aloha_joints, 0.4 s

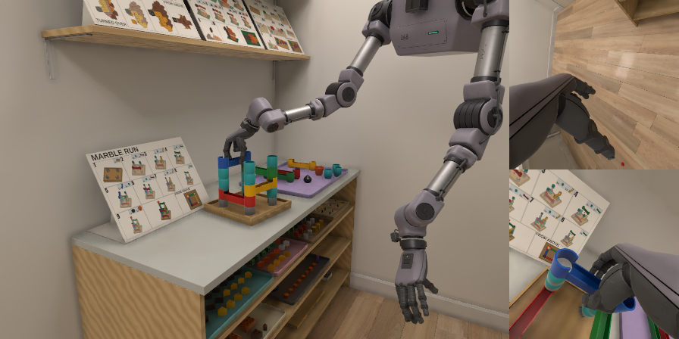R joints 29 -4 50 -39 -62 74, 616 -316 929, 4 1 -100, 52 -86 1, 40, tips 15 20 124, 23 74 125, 5 74 125, -11 40 64, -27 39 56. L joints 9 9 39 147 37 -152, 323 352 662, -40 37 -84, -91 -28 31, 96, tips 15 12 123, 26 -105 124, 5 -106 125, -16 -106 122, -40 -102 103. Torso joints 636. Base. Camera 1020 961 1224, -34 -91 -24, -94 35 0
[0.149, 0.150, 0.672, 2.573, 0.646, -2.654, 1.00, 0.015, 0.012, 0.123, 0.026, -0.105, 0.124, 0.005, -0.106, 0.125, -0.016, -0.106, 0.122, -0.040, -0.102, 0.103, 0.511, -0.063, 0.871, -0.681, -1.086, 1.298, 0.41, 0.015, 0.020, 0.124, 0.023, 0.074, 0.125, 0.005, 0.074, 0.125, -0.011, 0.040, 0.064, -0.027, 0.039, 0.056, 0.636, 0.000, 0.000, 0.000]

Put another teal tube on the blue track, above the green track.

[0.148, 0.150, 0.673, 2.574, 0.646, -2.654, 1.00, 0.015, 0.012, 0.123, 0.026, -0.105, 0.124, 0.005, -0.106, 0.125, -0.016, -0.106, 0.122, -0.040, -0.102, 0.103, 0.454, -0.065, 1.104, -0.639, -1.228, 1.187, 0.52, 0.015, 0.015, 0.124, 0.023, 0.079, 0.125, 0.005, 0.079, 0.125, -0.012, 0.040, 0.065, -0.028, 0.038, 0.059, 0.636, 0.000, 0.000, 0.000]
